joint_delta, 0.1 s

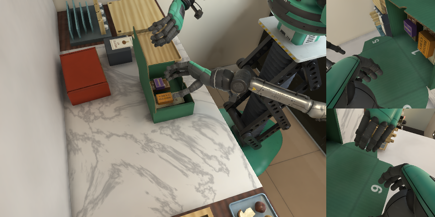R joints 45 33 -43 114 34 -53 -51, 565 -30 279, 89 -6 -45, 6 100 -2, 67, tips 15 6 125, 21 88 125, 4 88 125, -13 89 121, -28 91 109. L joints 26 53 -42 114 44 -19 -66, 546 125 178, 94 -3 -34, 2 100 -2, 68, tips 15 -5 125, 21 -88 125, 4 -88 125, -13 -89 122, -28 -90 109. Torso joints 357. Base. Camera 743 661 779, -18 -59 -79, -96 29 0

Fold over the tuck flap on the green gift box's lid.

R491490499506397566493499t500500500i500500500m500500500r500500501l500500500 L470407518461388533489499t500500499i500500500m500500500r500500500l500500500 B500500500
